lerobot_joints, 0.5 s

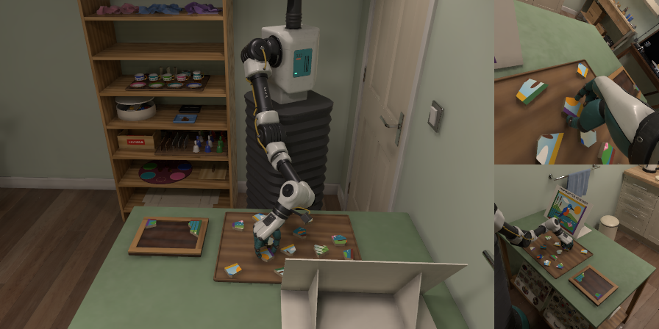R joints 31 7 44 -33 -75 96, 510 -408 26, 0 -2 -100, 0 -100 2, 23, tips 15 20 124, 15 73 125, 7 44 70, -10 40 62, -21 40 56. Torso joints 446. Base. Camera 1360 -899 898, -79 39 -48, 45 89 -1
{"j1.pos": 30.8, "j2.pos": 6.8, "j3.pos": 43.8, "j4.pos": -33.5, "j5.pos": -74.7, "j6.pos": 95.5, "grip.pos": 24, "thumb_x.pos": 14.9, "thumb_y.pos": 20.1, "thumb_z.pos": 124.4, "index_x.pos": 15.3, "index_y.pos": 72.8, "index_z.pos": 125.4, "middle_x.pos": 6.6, "middle_y.pos": 44.1, "middle_z.pos": 69.8, "ring_x.pos": -9.8, "ring_y.pos": 39.8, "ring_z.pos": 62.3, "little_x.pos": -21.4, "little_y.pos": 39.7, "little_z.pos": 56.0, "t1.pos": 445.5, "forward.pos": 0.0, "left.pos": 0.0, "turn_left.pos": 0.0}

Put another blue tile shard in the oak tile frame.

{"j1.pos": 29.7, "j2.pos": 7.1, "j3.pos": 48.8, "j4.pos": -32.7, "j5.pos": -77.9, "j6.pos": 93.2, "grip.pos": 9, "thumb_x.pos": 15.1, "thumb_y.pos": 26.4, "thumb_z.pos": 123.6, "index_x.pos": 15.9, "index_y.pos": 66.7, "index_z.pos": 124.5, "middle_x.pos": 6.6, "middle_y.pos": 44.1, "middle_z.pos": 66.8, "ring_x.pos": -9.7, "ring_y.pos": 41.4, "ring_z.pos": 58.6, "little_x.pos": -21.4, "little_y.pos": 40.7, "little_z.pos": 54.0, "t1.pos": 445.5, "forward.pos": 0.0, "left.pos": 0.0, "turn_left.pos": 0.0}
